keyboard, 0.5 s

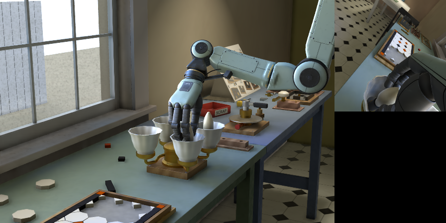R 63 423 1483, -1 100 1, -52 0 -86, 36, tips 19 29 148, 31 83 150, 8 84 150, -13 48 80. Base. Camera 1377, 0 23 97, 100 0 0

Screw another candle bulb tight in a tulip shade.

> a1 k1 q32
